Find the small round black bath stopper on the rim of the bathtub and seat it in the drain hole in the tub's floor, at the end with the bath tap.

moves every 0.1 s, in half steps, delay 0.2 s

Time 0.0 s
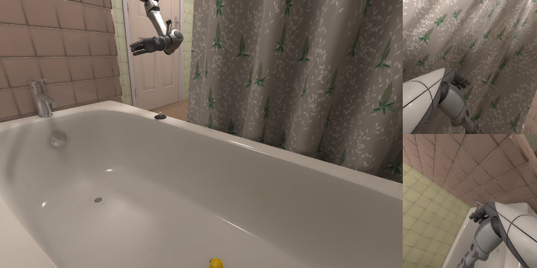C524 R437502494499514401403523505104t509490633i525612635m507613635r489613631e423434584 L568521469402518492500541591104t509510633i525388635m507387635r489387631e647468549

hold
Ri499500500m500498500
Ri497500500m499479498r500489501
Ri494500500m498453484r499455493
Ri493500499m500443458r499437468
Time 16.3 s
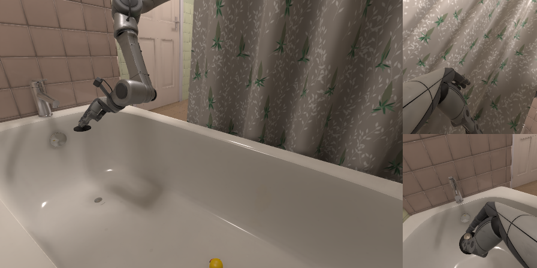C524 R395569414433567468457500590008t515531634i517562636m507549568r489546560e430472462 L568523468402518492500541591104t509510633i525388635m507387635r489387631e664503563

R502540502e502544498 L502542500e500542498
R502538502e500542500 L500538502e500542498
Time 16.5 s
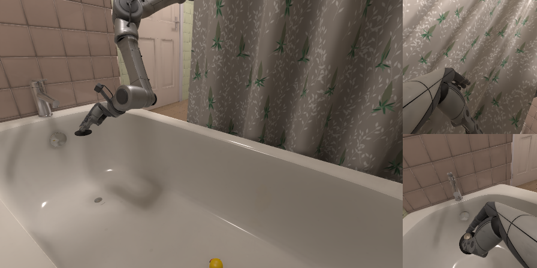C524 R395573414433567468456500590008t515531634i517562636m507549568r489546560e430477462 L568528469402518492500541591104t509510633i525388635m507387635r489387631e664508563

R500540502e500544500 L500540502e500542498
R500538500e502542500 L500540502e500542498
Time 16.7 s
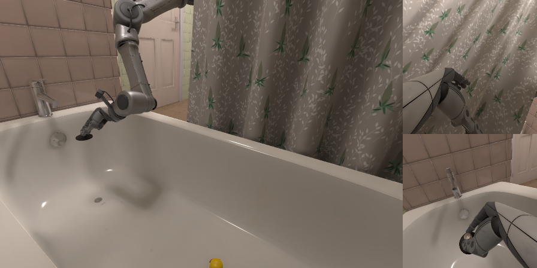C524 R395578414433567468456500590008t515531634i517562636m507549568r489546560e430481462 L568532468402518492500541591104t509510633i525388635m507387635r489387631e664512563

R502538500e502542498 L502540500e500542498
R500540500e502544498 L502542500e500544498
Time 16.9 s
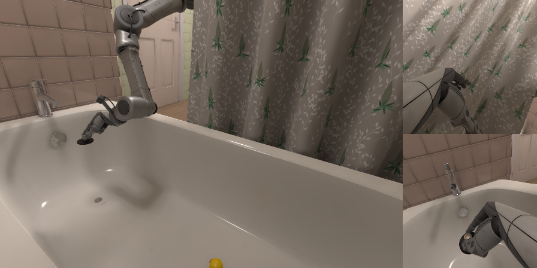C524 R395582414433567468457500590008t515531634i517562636m507549568r489546560e430485462 L568536469402518492500541591104t509510633i525388635m507387635r489387631e664517563

R500540502e500544500 L500542502e500544498
R500538502e500542500 L500540502e500544500
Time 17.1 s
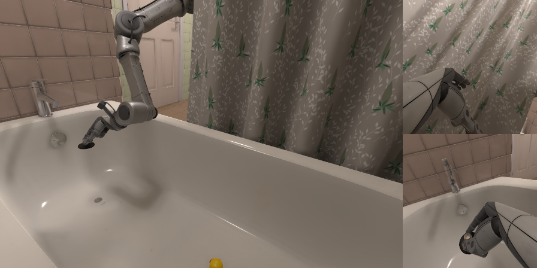C524 R395588414433567468457500590008t515531634i517562636m507549568r489546560e430492462 L568542468402518492500541591104t509510633i525388635m507387635r489387631e664523563

R500540502e502544500 L500542502e500544500
R502542500e502546500 L502542500e500544498
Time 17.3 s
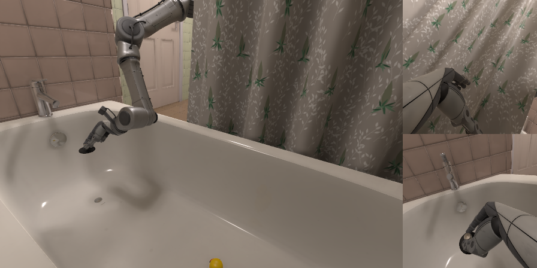C524 R395592414433567468457500590008t515531634i517562636m507549568r489546560e429496462 L568547469402518492500541591104t509510633i525388635m507387635r489387631e664528563

R502540500t501514496i502486495e502544500 L500540500e500544498
R500538500e500542500 L500538502e500542498
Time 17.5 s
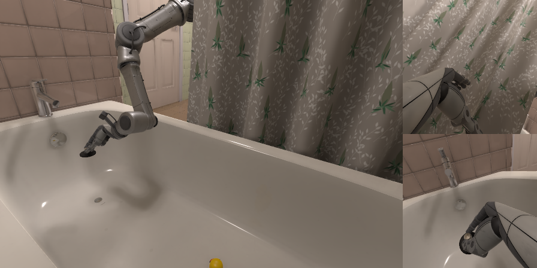C524 R395597414433567468457500590008t515531634i517562636m507549568r489546560e430501462 L568551469402518492500541591104t509510633i525388635m507387635r489387631e664533563

R500540502e502544500 L500542502e500542498
R500540502e502544500 L502544502e500542498
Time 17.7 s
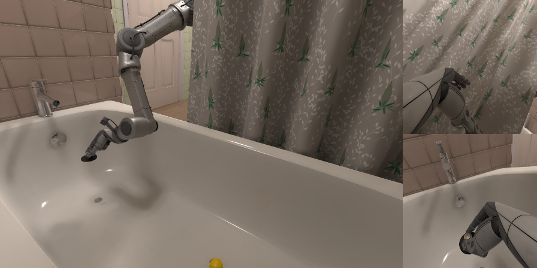C524 R396600414433567468456500590008t515531634i517562636m507549568r489546560e430504462 L568555468402518492500541591104t509510633i525388635m507387635r489387631e664535563

R500538500e502542498 L502540500e500542498
R500536500e500540498 L500538500e500542500
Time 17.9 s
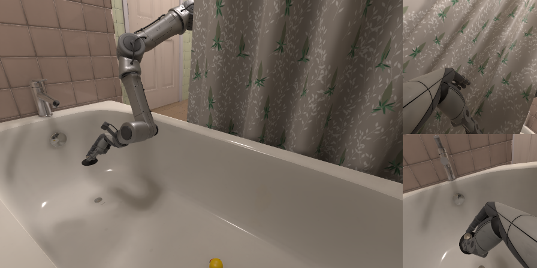C524 R395605414433567468457500590008t515531634i517562636m507549568r489546560e430508462 L568559469402518492500541591104t509510633i525388635m507387635r489387631e664539563

R502540500e502544500 L500540500e500542498
R502540502e502544500 L500540502e500542500
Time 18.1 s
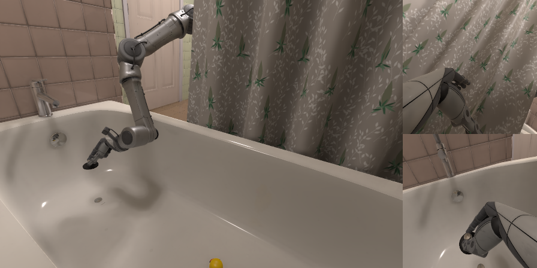C524 R395610414433567468457500590008t515531634i517562636m507549568r489546560e430514462 L568565468402518492500541591104t509510633i525388635m507387635r489387631e664546563

R500540502e502544500 L502542502e500542500
R500536500e500540500 L502540502e500542500
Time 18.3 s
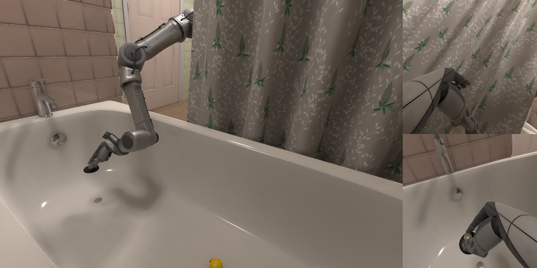C524 R396615414433567468457500590008t515531634i517562636m507549568r489546560e430519462 L568569468402518492500541591104t509510633i525388635m507387635r489387631e664550563

R500538500e500542498 L500540500e500542498
R500538500e500542498 L500538500e500542498
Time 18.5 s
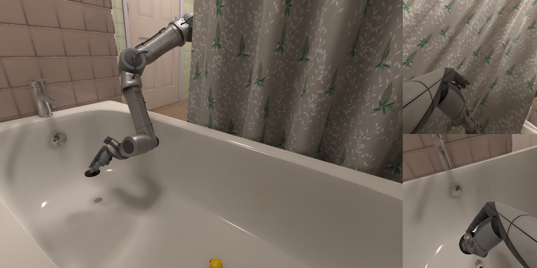C524 R395618414433567468457500590008t515531634i517562636m507549568r489546560e430521462 L568572469402518492500541591104t509510633i525388635m507387635r489387631e664553563

R500542502e502544500 L500542500e500544498
R502542500e502546500 L500544502e500544500
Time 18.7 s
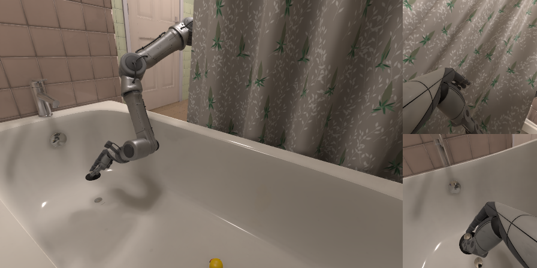C524 R395623414433567468457500590008t515531634i517562636m507549568r489546560e430528462 L568578469402518492500541591104t509510633i525388635m507387635r489387631e664559563

R502542500e502546500 L500544502e500544500
R500538500e500542500 L502540500e500544500
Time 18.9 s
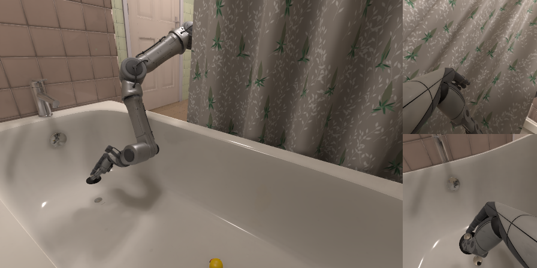C524 R395627414433567468457500590008t515531634i517562636m507549568r489546560e430530462 L568581468402518492500541591104t509510633i525388635m507387635r489387631e664562563

R500540502e500544500 L502542500e500544498
R500542502e502544500 L500542502e500544498
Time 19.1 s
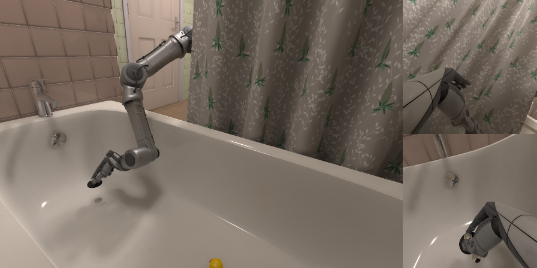C524 R396632414433567468456500590008t515531634i517562636m507549568r489546560e430535462 L568586469402518492500541591104t509510633i525388635m507387635r489387631e664566563

R500542500e502544500 L500542502e500544498
R500536500t501514496e500540500 L500538500e500544500
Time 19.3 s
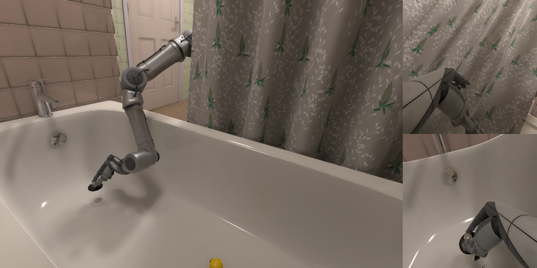C524 R395637414433567468457500590008t515531634i517562636m507549568r489546560e430542462 L568592469402518492500541591104t509510633i525388635m507387635r489387631e664573563

R500532500t501514496e496536500 L500534500e502542500
R500526500t501514496e494530499 L500526500e502536500
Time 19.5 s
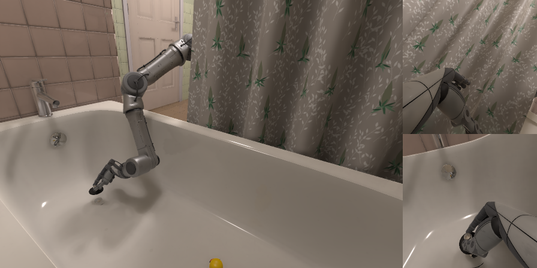C524 R395641414433567468456500590008t515531634i517562636m507549568r489546560e430544462 L568595469402518492500541591104t509510633i525388635m507387635r489387631e664575563

R502518500t501514496e498524500 L502520502e502526500
R500510500t501514496e500516500 L502512502e500514500
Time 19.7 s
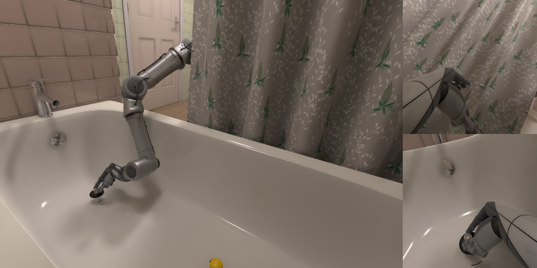C524 R395644414433567468457500590008t515531634i517562636m507549568r489546560e429548462 L568599468402518492500541591104t509510633i525388635m507387635r489387631e664580563

Rt501514496 L500506502
R500502502t501514496
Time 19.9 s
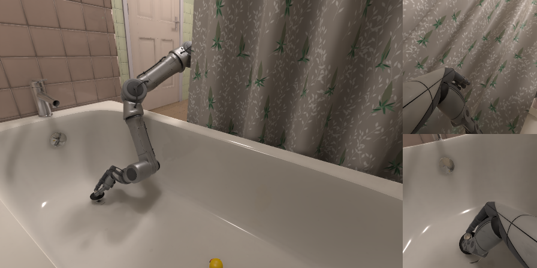C524 R396647414433567468456500590008t515531634i517562636m507549568r489546560e428551462 L568601469402518492500541591104t509510633i525388635m507387635r489387631e664583563

Rt501514496
Rt501514496
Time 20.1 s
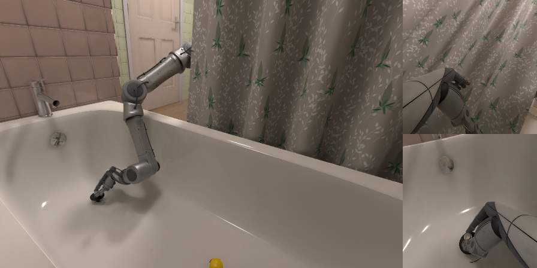C524 R395647414433567468456500590008t515531634i517562636m507549568r489546560e429551462 L568602469402518492500541591104t509510633i525388635m507387635r489387631e664583563

R500498500t501514496
Rt501514496
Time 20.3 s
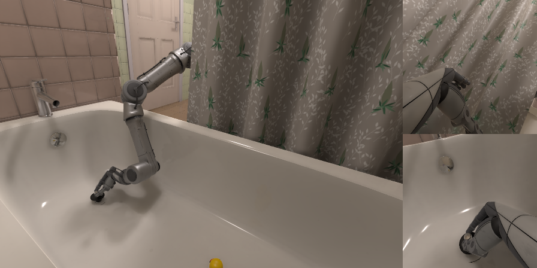C524 R395648414433567468456500590008t515531634i517562636m507549568r489546560e429551462 L568602469402518492500541591104t509510633i525388635m507387635r489387631e664583563

R500504500t501514496 L500500500
R500512502t501514496
R500518502t501514496
R502516502t501514496
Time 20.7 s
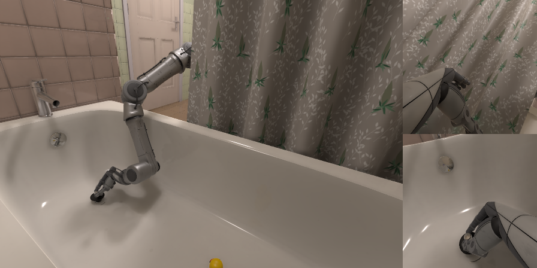C524 R395648414433567468457500590008t515531634i517562636m507549568r489546560e429552462 L568602469402518492500541591104t509510633i525388635m507387635r489387631e664584563

R502516500t501514496
R500514500t501514496
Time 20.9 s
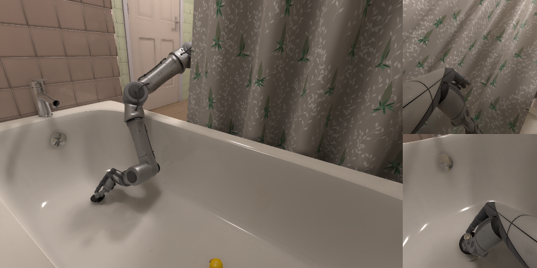C524 R395650415433567468457500590008t515531634i517562636m507549568r489546560e430553462 L568602469402518492500541591104t509510633i525388635m507387635r489387631e664584563

R500512500500498500500t501514496
R500508502t501514496
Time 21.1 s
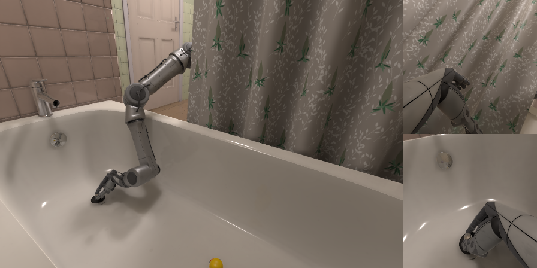C524 R395652415433567468457500590008t515531634i517562636m507549568r489546560e431555462 L568602469402518492500541591104t509510633i525388635m507387635r489387631e664584563

R500506502t501514496
Rt501514496
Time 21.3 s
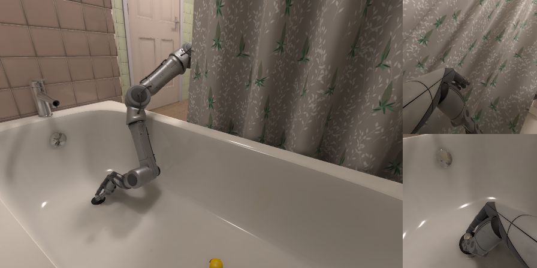C524 R395653414433567467456500590008t515531634i517562636m507549568r489546560e432556462 L568602469402518492500541591104t509510633i525388635m507387635r489387631e664584563

Rt501514496
Rt501514496
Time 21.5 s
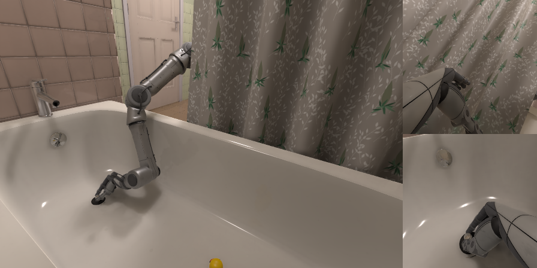C524 R395654414433567467456500590008t515531634i517562636m507549568r489546560e433557462 L568602469402518492500541591104t509510633i525388635m507387635r489387631e664584563

Rt501513497i502487496
Rt500506499i501494499
R502500502t500499500i500501500
hold
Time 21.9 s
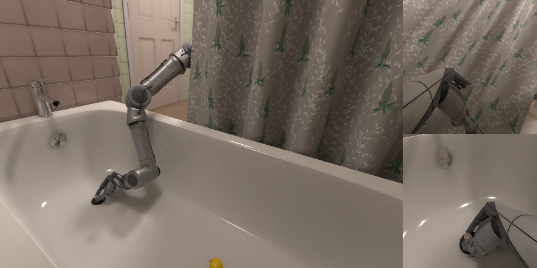C524 R395654414433567467456500590008t515531634i517562636m507549568r489546560e433557462 L568602469402518492500541591104t509510633i525388635m507387635r489387631e664584563

R500498502
R502492502t500499500i500501500
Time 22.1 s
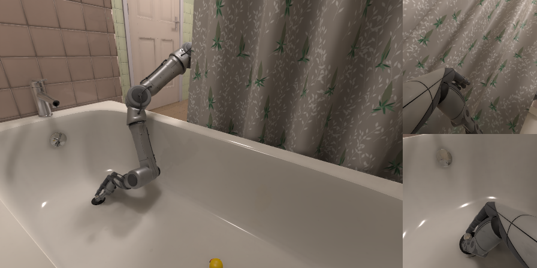C524 R395654415433567467456500590009t515530634i517563636m507549568r489546560e432557462 L568602469402518492500541591104t509510633i525388635m507387635r489387631e664584563

R506484503t500499500i500502500
R511468505t499495500i499507500m500500502r500499502
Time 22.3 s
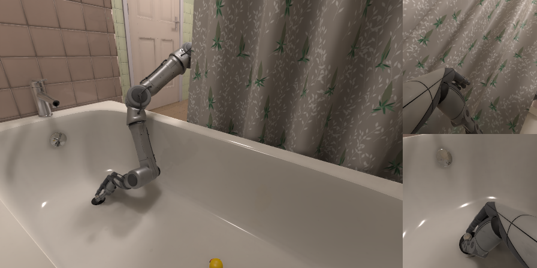C524 R395654415433567467456500590011t515529634i517563636m507549568r489546560e432556462 L568602469402518492500541591104t509510633i525388635m507387635r489387631e664584563

R515452508t499492500i499513500r500499505
R519434510t498490500i499514500m500499507r500497507
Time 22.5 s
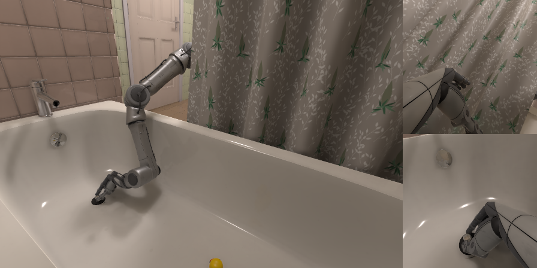C524 R396652415433567467456500590012t515528634i517564636m507549568r489546560e431555462 L568602469402518492500541591104t509510633i525388635m507387635r489387631e664584563

R523422511t498490500i499513500m500499504r500498507
R521420511t498489500i500511500m500499508r500499506
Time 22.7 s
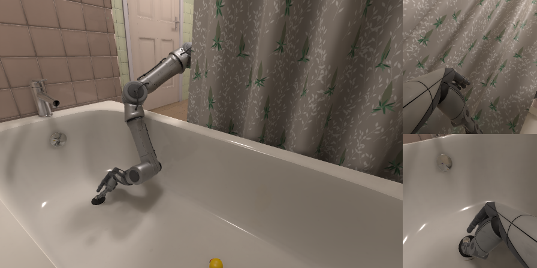C524 R397648416433567467456500590019t514524634i517571636m507549570r489545562e428551463 L568602469402518492500541591104t509510633i525388635m507387635r489387631e664584563

R517430508i500509500
R511448505m500500505
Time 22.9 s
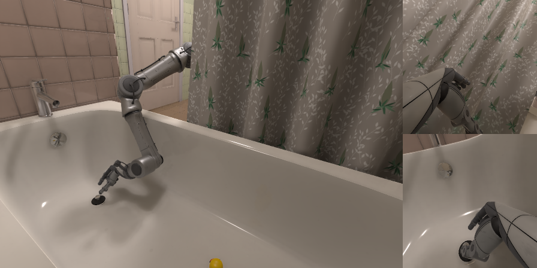C524 R400640417434567467455500589030t513518634i516580636m507548574r489543567e424545463 L568602469402518492500541591104t509510633i525388635m507387635r489387631e664584563

R507466505t500499500r500500501
R504482502t500501500
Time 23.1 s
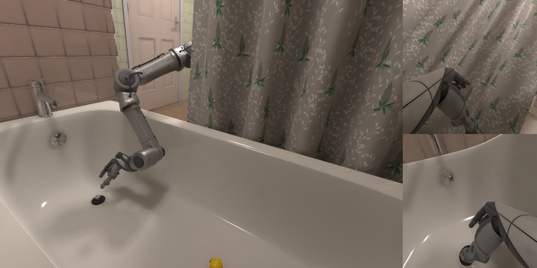C524 R402632418434567467455500589039t512512634i516586636m507547578r489543570e420539464 L568602469402518492500541591104t509510633i525388635m507387635r489387631e664584563

Rt500502500
Rt500502500
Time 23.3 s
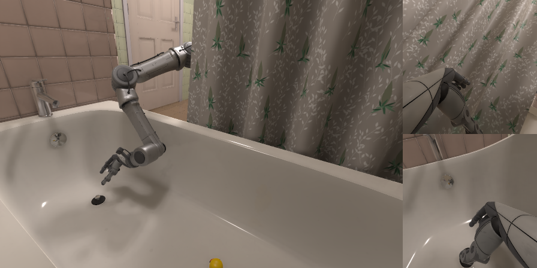C524 R403628418434567467456500590041t512510634i516589636m507547580r489543571e419536464 L568602469402518492500541591104t509510633i525388635m507387635r489387631e664584563

Rt500502500
hold
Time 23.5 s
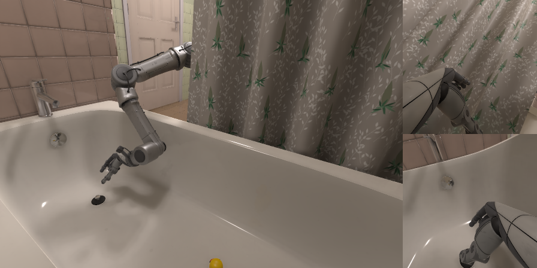C524 R403628418433567467456500590040t512512634i516589636m507547580r489543571e419536464 L568602469402518492500541591104t509510633i525388635m507387635r489387631e664584563

hold
hold
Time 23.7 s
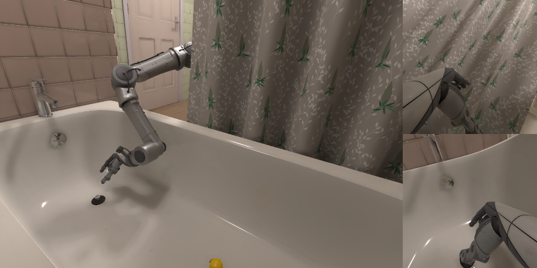C524 R403628418433567467456500590039t512512634i516589636m507547580r489543571e419536464 L568602469402518492500541591104t509510633i525388635m507387635r489387631e664584563

hold
hold
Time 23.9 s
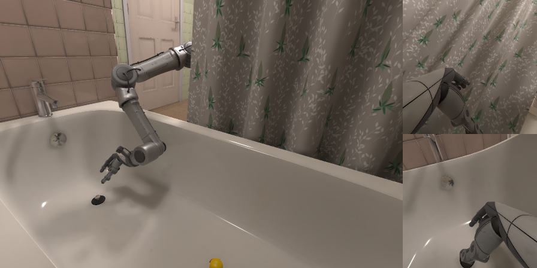C524 R403628418433567467456500590039t512513634i516589636m507547580r489543571e419536464 L568602469402518492500541591104t509510633i525388635m507387635r489387631e664584563

hold
hold
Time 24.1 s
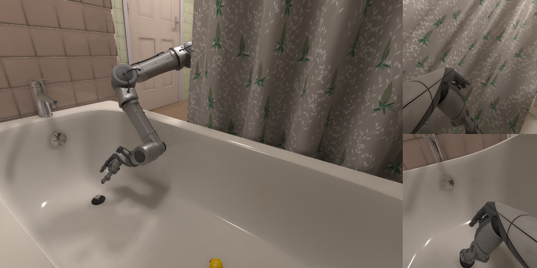C524 R403628418433567467456500590039t512513634i516589636m507547580r489543571e419536464 L568602469402518492500541591104t509510633i525388635m507387635r489387631e664584563

done
